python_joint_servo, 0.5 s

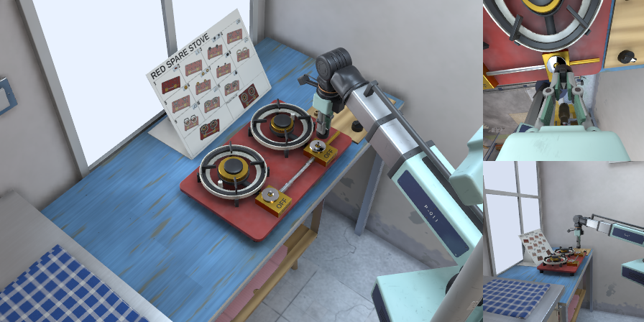R joints -23 104 83 83 0 -103 -14, 610 240 147, 1 0 -100, 61 -79 1, 11. Torso joints 536. Base. Camera -433 630 1241, 65 -9 -75, -14 -99 0
arm.servo_j([-0.406, 1.809, 0.083, 0.083, -0.005, -1.806, -0.250])
arm.gripper.move(0.011)
torso.move(0.536)
base.move(0.000, 0.000, 0.000)

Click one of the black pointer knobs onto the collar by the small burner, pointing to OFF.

arm.servo_j([-0.431, 1.804, 0.081, 0.081, -0.002, -1.801, -0.316])
arm.gripper.move(0.000)
